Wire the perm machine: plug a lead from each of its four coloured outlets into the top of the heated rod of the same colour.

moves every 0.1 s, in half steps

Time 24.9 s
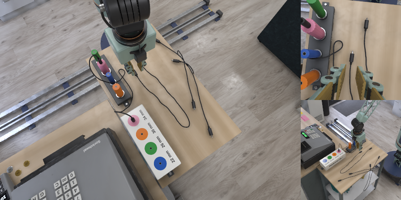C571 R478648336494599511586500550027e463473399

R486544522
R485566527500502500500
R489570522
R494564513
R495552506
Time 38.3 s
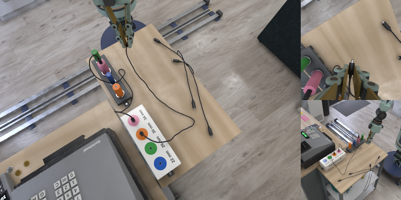C571 R469639362508596473599490492012e451450430

R499486489490512499500
R500486487490512499500
R506480471482520503500
R506472456471532507500
R507470443461540512500
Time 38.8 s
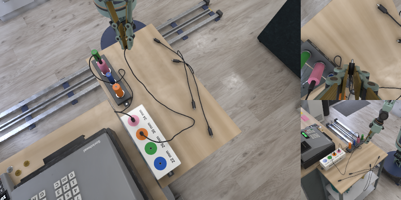C571 R470634356502591459597487477012e455448434

R507474440457538519500
R505482439458536525500
R504486440461534530500
R501492440461532533500
R500498442464530535500
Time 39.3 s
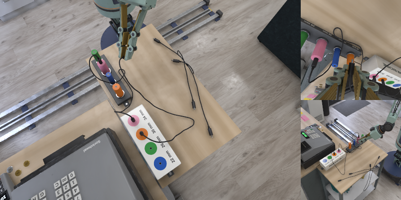C571 R470630340470571436587494452012e478458427

R500504445464530535500
R496508449467528535500
R493510452467528535500
R489512454469528534500
R487516457471528533500
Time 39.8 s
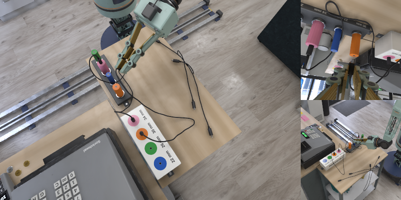C571 R469631328437541434572501431012e504483408

R483518459473528532500
R480520462474526528500
R479520469479522521500
R481516476484514515500
R488510487492506509500
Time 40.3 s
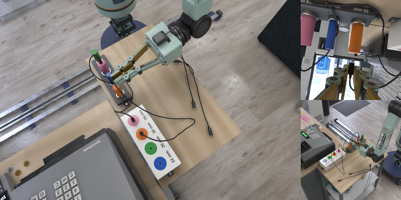C571 R464635319417515446555500416012e515509392

R495504493
hold
hold
R500510500
R498518499
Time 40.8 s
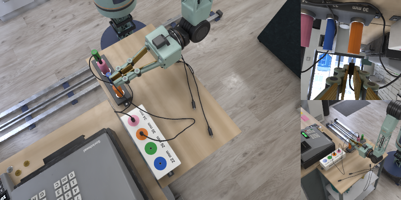C571 R463636319417513446555500416012e515512390

R498522499
R500520500
R500520500
R500520500
R500518500
